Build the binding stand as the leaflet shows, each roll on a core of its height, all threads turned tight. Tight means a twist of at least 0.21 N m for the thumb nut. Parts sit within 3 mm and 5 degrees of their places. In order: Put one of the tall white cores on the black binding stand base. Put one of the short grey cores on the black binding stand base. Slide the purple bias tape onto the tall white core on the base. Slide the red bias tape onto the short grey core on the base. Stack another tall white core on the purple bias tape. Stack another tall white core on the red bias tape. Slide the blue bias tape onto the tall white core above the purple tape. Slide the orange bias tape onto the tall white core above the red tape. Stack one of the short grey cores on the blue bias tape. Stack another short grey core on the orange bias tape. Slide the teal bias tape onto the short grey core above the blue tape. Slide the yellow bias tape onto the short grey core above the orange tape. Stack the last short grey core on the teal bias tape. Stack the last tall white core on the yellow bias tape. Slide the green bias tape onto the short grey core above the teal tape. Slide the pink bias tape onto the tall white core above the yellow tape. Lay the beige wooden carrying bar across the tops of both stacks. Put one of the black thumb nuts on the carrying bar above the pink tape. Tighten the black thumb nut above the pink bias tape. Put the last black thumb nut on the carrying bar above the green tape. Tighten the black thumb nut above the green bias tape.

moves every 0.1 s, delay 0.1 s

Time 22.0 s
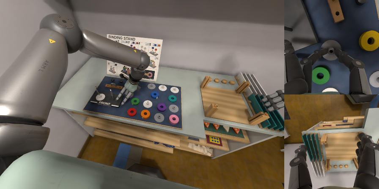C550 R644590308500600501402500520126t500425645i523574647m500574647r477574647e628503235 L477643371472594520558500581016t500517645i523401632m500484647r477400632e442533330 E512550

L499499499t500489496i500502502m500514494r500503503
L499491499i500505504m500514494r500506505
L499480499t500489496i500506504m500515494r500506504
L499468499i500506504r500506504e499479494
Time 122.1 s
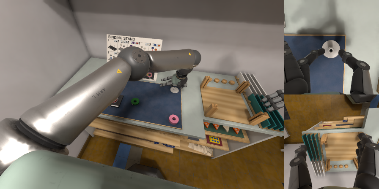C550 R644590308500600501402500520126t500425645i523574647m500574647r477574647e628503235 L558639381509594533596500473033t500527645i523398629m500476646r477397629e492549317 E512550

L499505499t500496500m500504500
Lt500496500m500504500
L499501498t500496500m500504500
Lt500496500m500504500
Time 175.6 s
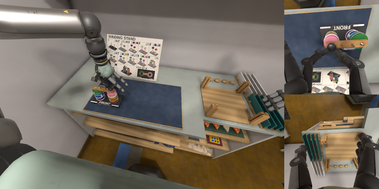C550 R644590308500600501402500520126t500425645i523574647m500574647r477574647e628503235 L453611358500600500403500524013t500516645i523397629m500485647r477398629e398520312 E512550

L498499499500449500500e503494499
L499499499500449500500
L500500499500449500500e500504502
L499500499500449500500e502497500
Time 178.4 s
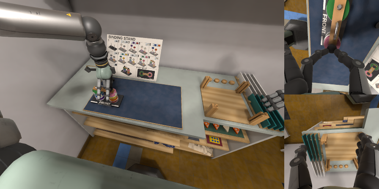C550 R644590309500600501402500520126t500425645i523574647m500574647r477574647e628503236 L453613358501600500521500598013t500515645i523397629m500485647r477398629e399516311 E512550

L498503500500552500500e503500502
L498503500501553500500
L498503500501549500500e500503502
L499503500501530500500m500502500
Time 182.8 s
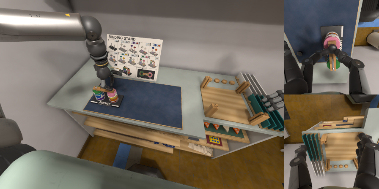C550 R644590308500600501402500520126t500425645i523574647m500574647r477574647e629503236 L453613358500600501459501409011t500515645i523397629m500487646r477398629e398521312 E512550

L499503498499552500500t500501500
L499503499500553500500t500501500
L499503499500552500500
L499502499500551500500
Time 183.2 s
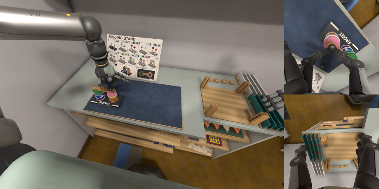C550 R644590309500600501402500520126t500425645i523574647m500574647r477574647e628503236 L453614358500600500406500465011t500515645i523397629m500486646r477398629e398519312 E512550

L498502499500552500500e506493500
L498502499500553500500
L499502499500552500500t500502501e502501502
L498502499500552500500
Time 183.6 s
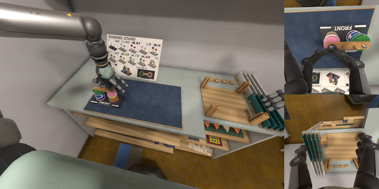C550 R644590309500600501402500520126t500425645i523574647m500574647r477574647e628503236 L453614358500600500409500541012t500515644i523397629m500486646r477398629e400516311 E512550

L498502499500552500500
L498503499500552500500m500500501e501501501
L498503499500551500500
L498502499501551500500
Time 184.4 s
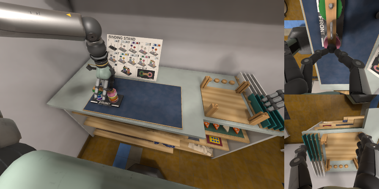C550 R644590309500600501402500520126t500425645i523574647m500574647r477574647e628503236 L453614358500600500539500592014t500516645i523397629m500485647r477398629e399516312 E512550

L498503500501552500500
L499503500501548500500m500502500
L499503501500530500500
L499503501500512500500
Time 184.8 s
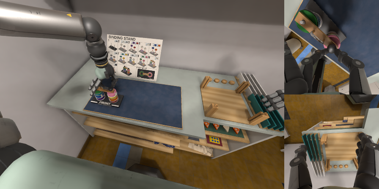C550 R644590309500600501402500520126t500425645i523574647m500574647r477574647e628503236 L453614358500600500592500540013t500516645i523397629m500485647r477398629e400515311 E512550

hold
L499503500t500500499
L499502500501499499500
L499497500501495499500
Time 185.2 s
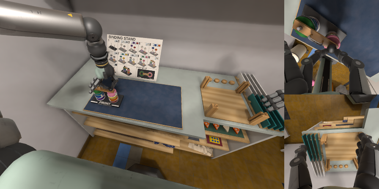C550 R644590309500600501402500520126t500425645i523574647m500574647r477574647e628503236 L453614358500600500595501531013t500516645i523397629m500485647r477398629e401514311 E512550

L499493500500487500500m500502500
L500493500500471500500
L500496499500456500500t500500501m500501500
L499499498500451500500m500499500
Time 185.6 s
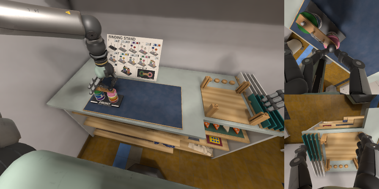C550 R644590308500600501402500520126t500425645i523574647m500574647r477574647e629503235 L453612358500600500585500553011t500516644i523397629m500487647r477398629e400515310 E512550

L499500499500449500500
L499500499500448500500
L499500499500449500500e500505502
L500499499500449500500
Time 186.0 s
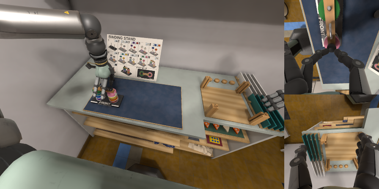C550 R644590308500600501402500520126t500425645i523574647m500574647r477574647e629503235 L453612358500600500524500597012t500516645i523397629m500486647r477398629e398519312 E512550

L500499499500448500500
L499499499500449500500e501503503
L499500499500449500500e503495500
L500500499500448500500
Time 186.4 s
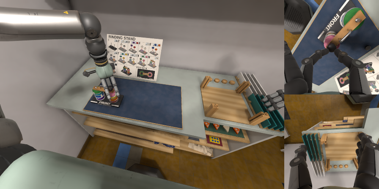C550 R644590308500600501402500520126t500425645i523574647m500574647r477574647e629503235 L453612358500600500441500580012t500516645i523397629m500486647r477398629e398520312 E512550

L500499499500448500500
L499499499500448500500e502499501
L499500500500448500500e504494500
L499499499500449500500
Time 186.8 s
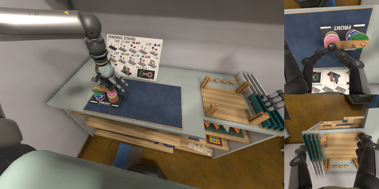C550 R644590308500600501402500520126t500425645i523574647m500574647r477574647e629503235 L453612358500600500403500523012t500516645i523397629m500486647r477398629e398520312 E512550

L499499499500449500500
L499500499500449500500e501500501
L499500499500449500500e503494499
L500499499500448500500
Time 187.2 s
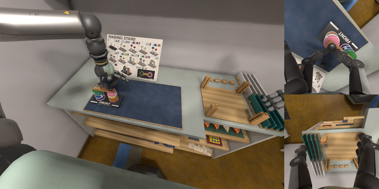C550 R644590308500600501402500520126t500425645i523574647m500574647r477574647e629503235 L453612358500600500414500448012t500516645i523397629m500486647r477398629e398521312 E512550

L500499499500449500500e499505502
L499500499501449500500
L499501499501454500500e500501501
L499505499500478499500e504495500
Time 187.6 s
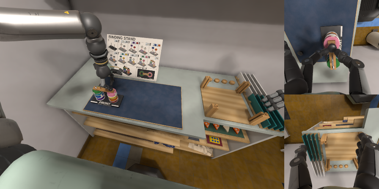C550 R644590308500600501402500520126t500425645i523574647m500574647r477574647e628503235 L453612358499600500476500403012t500516645i523397629m500486647r477398629e397522312 E512550

L499508499500507499500e504495500
L499506499500530500500e504497501
L500503499500545500500e505496501
L499503499500551500500
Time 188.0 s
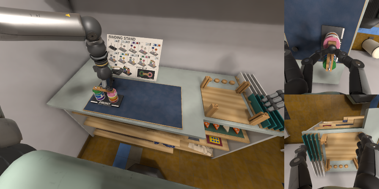C550 R644590308500600501402500520126t500425645i523574647m500574647r477574647e629503236 L453614358500600500476500403012t500516645i523397629m500486647r477398629e398520312 E512550

L499503499500552500500
L499503499500552500500t500500499
L499503499500552500500
L499503499500552500500
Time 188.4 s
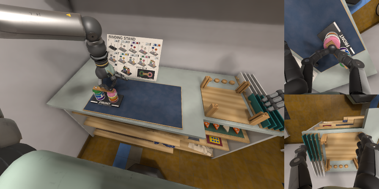C550 R644590309500600501402500520126t500425645i523574647m500574647r477574647e628503236 L453614358500600500410500456012t500516645i523397629m500486646r477398629e399517312 E512550

L499503499500551500500
L498502499500552500500e502501502
L498502499500552500500t500500501
L498503498500552501500
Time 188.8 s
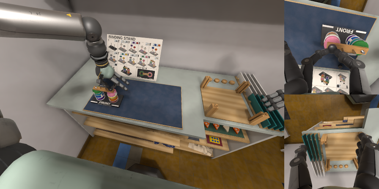C550 R644590309500600501402500520126t500425645i523574647m500574647r477574647e628503236 L453614358500600500402500522012t500516644i523397629m500486646r477398629e399517312 E512550

L498503498500552501500e502503503
L498503498500552500500
L497503498500552500500
L497503499500553500500e502501502
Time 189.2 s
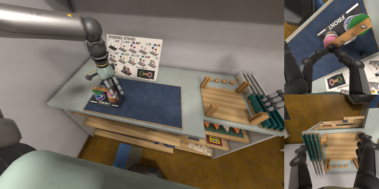C550 R644590309500600501402500520126t500425645i523574647m500574647r477574647e628503236 L453614358500600500446500584012t500515645i523397629m500486646r477398629e399517312 E512550

L498503499500551501500
L497503499500551501500
L497503500500552500500e501502501
L498503500500552500500m500501501
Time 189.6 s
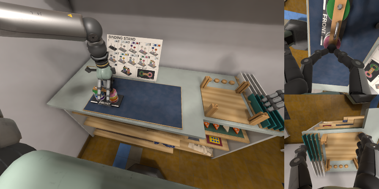C550 R644590309500600501402500520126t500425645i523574647m500574647r477574647e628503236 L453614358500600500530501595012t500515645i523397629m500485647r477398629e400516312 E512550

L498503500501552500500e498506502
L498503500501553500500t500502501m500502501
L498503500500548500500t500501500
L499503501500529500500m500502500
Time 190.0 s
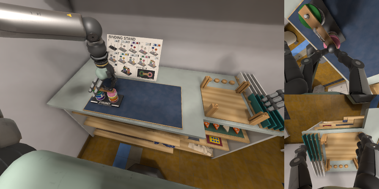C550 R644590309500600501402500520126t500425645i523574647m500574647r477574647e628503236 L453614358500600500584500554013t500516645i523397629m500485647r477398629e400516312 E512550

L499503501500510499500
hold
hold
Lm500502500
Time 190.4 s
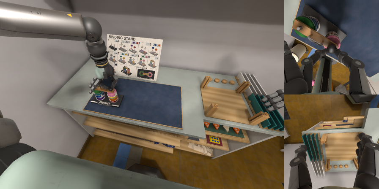C550 R644590309500600501402500520126t500425645i523574647m500574647r477574647e628503236 L453614358500600499595500531013t500516645i523397629m500485647r477398629e400516312 E512550

L500501500501498500500
L500496500501493500500m500503500
L500493500500481500500
L499494499500465499500
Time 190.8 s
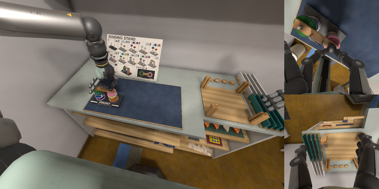C550 R644590309500600501402500520126t500425645i523574647m500574647r477574647e628503236 L453613358499600500593500536014t500516645i523397629m500485647r477398629e400515311 E512550

L499498498500453499500m500500499
L499499498500449500500m500499500e499506503
L500499499500448500500m500498500
L500500499500449500500
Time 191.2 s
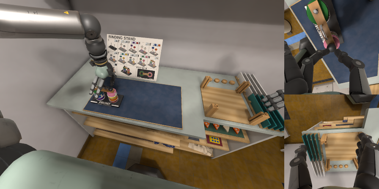C550 R644590308500600501402500520126t500425645i523574647m500574647r477574647e629503235 L453612358500600500553500585011t500516645i523397629m500487646r477398629e398518311 E512550

L499500500500449500500
L499499499500448500500e502504503
L499499499500449500500e502500501
L500499499500449500500e504496501
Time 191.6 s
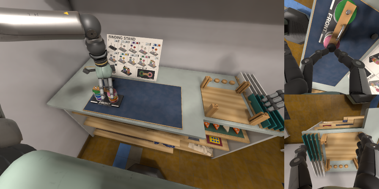C550 R644590308500600501402500520126t500425645i523574647m500574647r477574647e629503235 L453612358500600500468500595012t500516645i523397629m500486647r477398629e397521312 E512550

L500499499500448500500
L500499499500448500500e501503502
L499500499500449500500e502499501
L499500499500449500500e503496500
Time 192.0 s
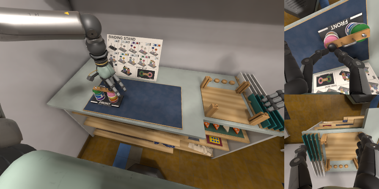C550 R644590308500600501402500520126t500425645i523574647m500574647r477574647e629503235 L453612358500600500415500552013t500516645i523397629m500486647r477398629e397521312 E512550

L499499499500449499500
L499499499500449500500e500505502
L499500499500449500500e504497501
L499500499500448500500
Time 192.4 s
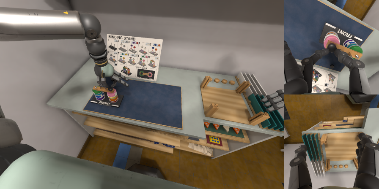C550 R644590308500600501402500520126t500425645i523574647m500574647r477574647e629503235 L453612358500600500405500468013t500516645i523397629m500486647r477398629e398520312 E512550

L500499499500448500500e501502502
L499500499500448500500
L499499500500449500500e502497500
L499500499500448499500e502495499
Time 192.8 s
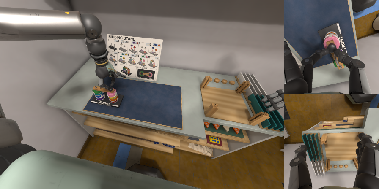C550 R644590308500600501402500520126t500425645i523574647m500574647r477574647e628503235 L453612358500600500447500415013t500516645i523397629m500486647r477398629e397521312 E512550

L500501499501462500500
L499507499500490500500
L499509499500518500500
L499505499500538500500
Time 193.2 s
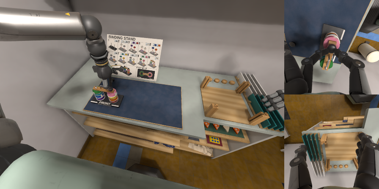C550 R644590308500600501402500520126t500425645i523574647m500574647r477574647e629503235 L453613358500600500495500400013t500516645i523397629m500486647r477398629e398521313 E512550

L499503498500548500500e504495500
L499503499500551500500t500499500
L499503499500552500500
L499503499500552500500
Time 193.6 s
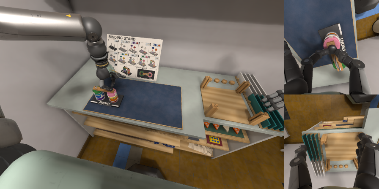C550 R644590309500600501402500520126t500425645i523574647m500574647r477574647e628503236 L453614358500600500436500423012t500516645i523397629m500486646r477398629e398519312 E512550

L498503499500551500500m500499501
L498503499500552500500
L499503499500552500500e506493500
L499503500500552500500e504498502
